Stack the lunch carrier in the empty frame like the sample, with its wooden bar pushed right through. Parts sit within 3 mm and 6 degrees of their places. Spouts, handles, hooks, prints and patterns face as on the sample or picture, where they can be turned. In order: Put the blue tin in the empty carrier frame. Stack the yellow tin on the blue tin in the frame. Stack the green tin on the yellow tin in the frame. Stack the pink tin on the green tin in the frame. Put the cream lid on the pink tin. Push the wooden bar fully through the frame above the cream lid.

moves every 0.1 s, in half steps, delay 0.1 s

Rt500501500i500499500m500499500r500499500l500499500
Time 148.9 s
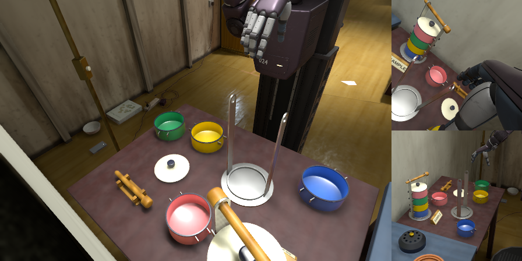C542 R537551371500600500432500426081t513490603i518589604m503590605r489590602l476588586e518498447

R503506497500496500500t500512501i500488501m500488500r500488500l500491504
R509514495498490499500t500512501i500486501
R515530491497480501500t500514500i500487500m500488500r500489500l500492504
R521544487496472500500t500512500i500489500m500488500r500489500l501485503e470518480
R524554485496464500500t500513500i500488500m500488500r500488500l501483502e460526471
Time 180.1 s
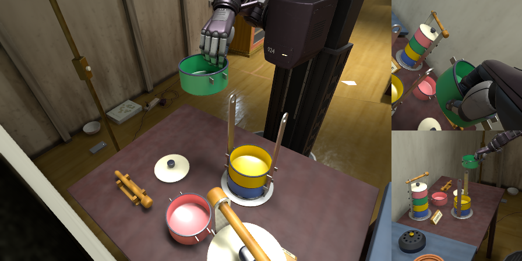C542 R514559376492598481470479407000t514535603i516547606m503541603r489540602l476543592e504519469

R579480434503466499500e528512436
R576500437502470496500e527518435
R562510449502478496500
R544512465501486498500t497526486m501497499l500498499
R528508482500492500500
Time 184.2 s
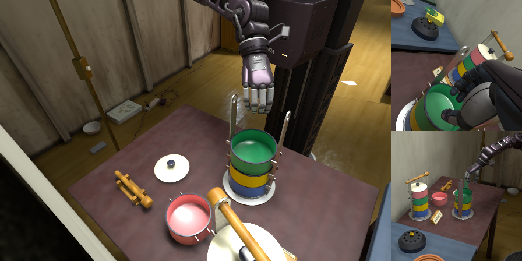C542 R535581361511599497498497400025t513519604i517557606m503556605r489554602l477556592e506536448

R503494503510500493500r500502500e498518490
R504496502506500496500
hold
hold
hold
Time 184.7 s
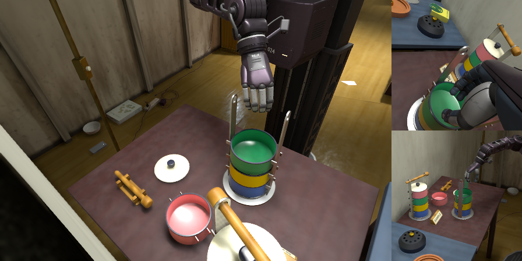C542 R535580361516599503498503400022t513522604i517557606m503556605r489557602l477559592e506539447

hold
R502510501498504504500
R504524500495508507500e496506500
R507536499493512510500e495512498
R509544500493514512500e495516496
R512548499492514514500e497520492
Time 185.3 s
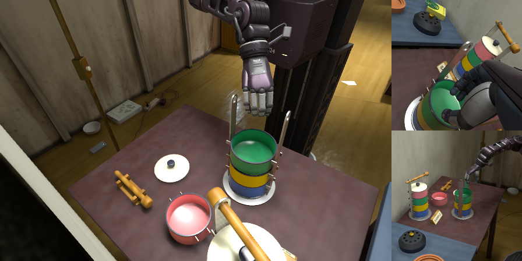C542 R536586361511599499492500400022t513522604i517557606m503556605r489557602l477559592e505540446

R512550499490514513500e496528489
R509546500490514513500e496532489
R509544500491514511500e497540488
R507546499494510508500e495550487
R504546500e491554491
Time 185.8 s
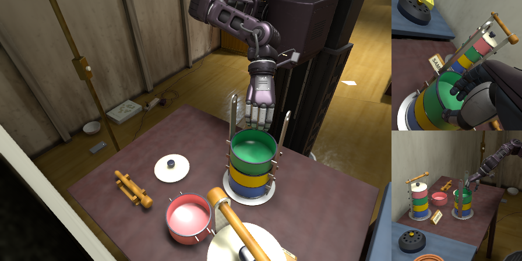C542 R537597360500600490480490402022t513522604i517557606m503556605r489557602l477559592e504549443

R502542501498502504500e492550494
R502534501t499504500i500493499m500496500r500495500l500495500e496540494
R502522501e497530497
R502512501m500496501r500495500l500495500e496524500
Rt500503500i500496500m500496500r500494500l500495500
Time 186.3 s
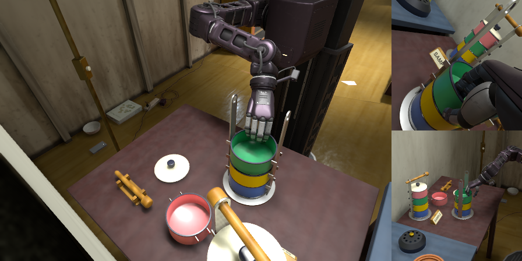C542 R537606360498599489479489403015t512525604i517551605m503553605r489553602l477555592e503559443

R502502501t500503500m500495500r500495500l500495500
Rt500503500i500496500m500495500r500494500l500494500
Rt500504500i500495500m500495500r500494500l500494500
Rt500504500m500495500l500495500
Rt500501500i500499500r500496500l500496500
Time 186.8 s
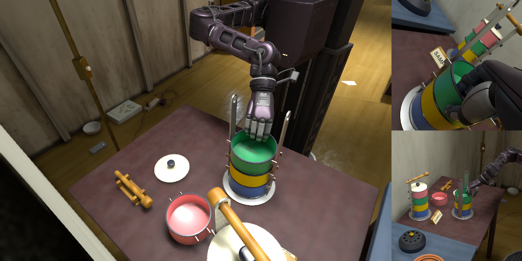C542 R537606360498599489479489403005t512529604i517547606m503546605r489544603l477546592e502559442

Rt501510497i500494498m500498499
Rt502520491i500488494m501497497
Rt504527486i499484492m501495496
Rt502523489i499485493l501498499
R502498501496500500500t500518492i497486494m500498499e497510501
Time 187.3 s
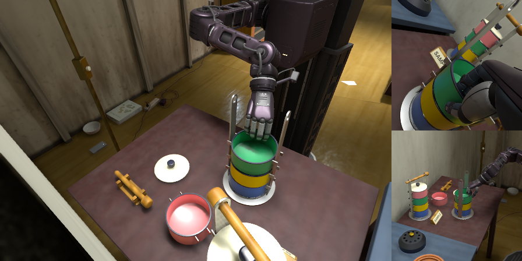C542 R537606360498599489479489403000t515533603i521547605m504542603r489541603l477544592e502559442

R504498500493500501500t499521490i495484493l500497499e494522504
R504496502492500503500t498521490i496485493e494524504
R502496501492500503500t499519491i500487494
R502496501493500501500t499522489i499486493m500497498
R504498502493500501500t495518492i495488495m500499500
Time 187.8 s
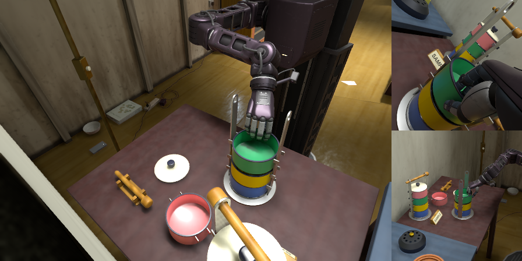C542 R537606360496599484479483404000t517533603i521545605m504541603r489541603l478543592e501563443

Ri495488494
hold
Rt497520490i500487493m500497498l501498499
Rt499523488i501485493m500496497l502498499
Rt498522489i500485493m500496498
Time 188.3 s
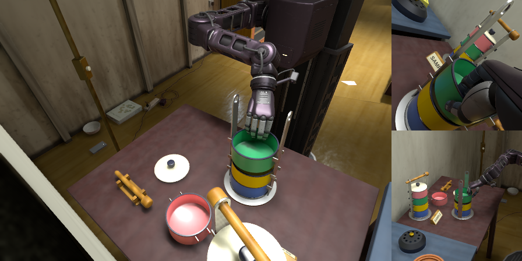C542 R538606360496598481479481404000t515533603i517546605m504542603r489541603l477543592e501564444

Rt496516493i499488495m500498499
Rt497519491i500486494m501497499
Rt496516493i499488495m501498499
hold
R503500499502498501500t495517492r501498499
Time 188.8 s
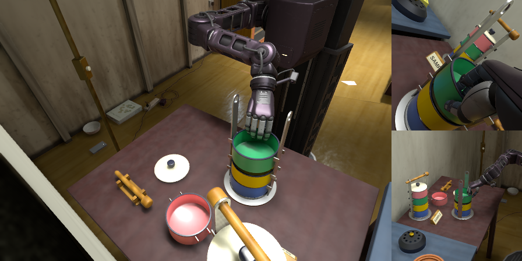C542 R538606360496598481479481404000t515533603i517546605m504542604r489541603l478543592e501564444

R503500499503496503500
R501504498503496503500t497519491i501486494m500497498
R501506498503498503500t496516493i501488495
R503510499m500498499
R502510501t497514494i501489495
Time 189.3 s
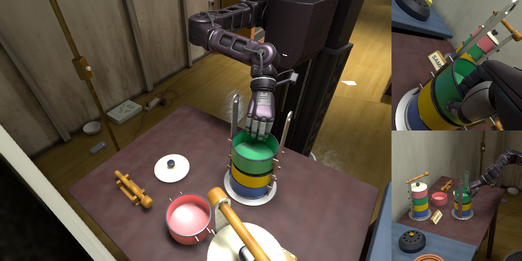C542 R538607360495598484482483403000t514533603i515545605m504542603r490541602l477543592e502564443

R502510501t499506498i501496499m500499500r500499500l500499500
Rt500499500i500501500m500501500r500501500l500501500
Rt500497500i500503500m500503500r500504500l500503500
Rt500496500i499505500m500505500r500506500l500505500
Rt499490500i500510500m500508500r500514500l500512500
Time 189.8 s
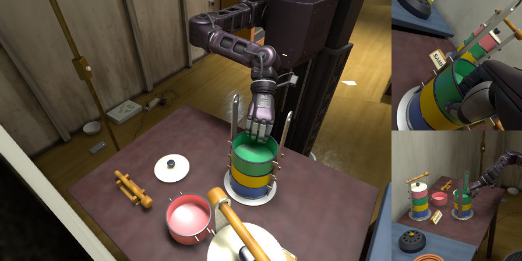C542 R538608360494598484482483403003t514531603i515548605m504544604r490543602l477545592e502565443

Rt499492501i501509500m500508501r500513500
R502500501i501506500m500508501
Ri501502500l500505500
Ri502500500
R502492501
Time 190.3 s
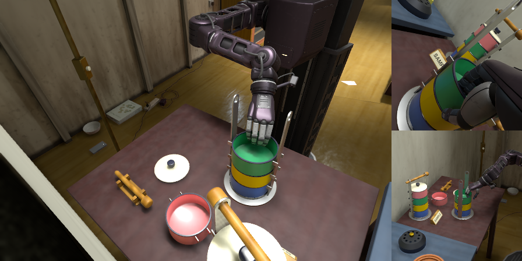C542 R538609360494598484482483403022t513522604i516557605m504555605r490557602l477557592e502565443

R502474501m499501500
R504456502
R507444505
R514444517
R528454536e494462513
